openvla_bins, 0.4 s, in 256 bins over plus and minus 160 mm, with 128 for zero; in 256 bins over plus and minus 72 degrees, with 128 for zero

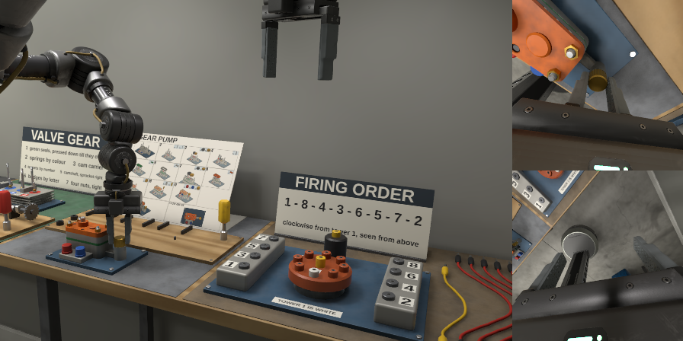R 58 -147 665, -3 98 22, 61 19 -77, 110. L -348 174 1150, -4 98 21, 99 1 13, 29. Camera 484, 3 -98 -22

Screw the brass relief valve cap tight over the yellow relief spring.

128 128 128 128 128 128 255 128 128 128 128 127 128 101
